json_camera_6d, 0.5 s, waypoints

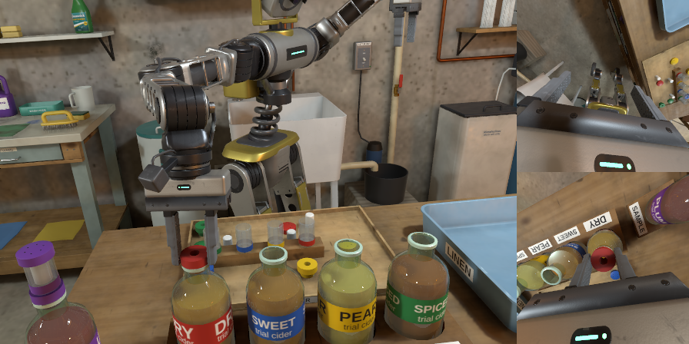R -92 120 567, 4 98 20, -100 3 8, 40. L 408 -369 1100, 5 92 38, -57 34 -74, 110. Base. Camera 529, -5 -92 -38
{"right": {"position": [-0.092, 0.120, 0.567], "rotation": [-0.075, 0.202, -0.976, -0.996, 0.028, 0.083], "gripper": 0.040}, "left": {"position": [0.408, -0.369, 1.100], "rotation": [0.817, 0.179, -0.548, -0.573, 0.342, -0.744], "gripper": 0.110}, "base": [0.000, 0.000, 0.000]}

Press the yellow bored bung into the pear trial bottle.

{"right": {"position": [-0.092, 0.117, 0.566], "rotation": [-0.075, 0.202, -0.976, -0.996, 0.028, 0.083], "gripper": 0.057}, "left": {"position": [0.408, -0.369, 1.099], "rotation": [0.817, 0.179, -0.548, -0.574, 0.343, -0.744], "gripper": 0.110}, "base": [0.000, 0.000, 0.000]}
